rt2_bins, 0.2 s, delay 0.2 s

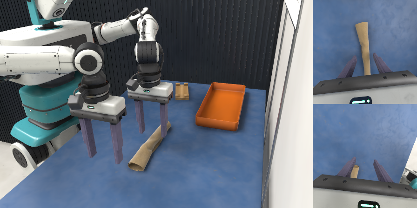R 514 -228 96, 0 -1 -100, -98 -20 0, 70. L 527 -26 59, 0 1 -100, -98 -19 0, 65. Base. Camera 939 -599 515, -50 73 -45, 84 54 -5

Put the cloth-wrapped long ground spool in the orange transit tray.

0 128 128 128 128 128 128 116 127 126 113 128 128 122 131 128 128 128
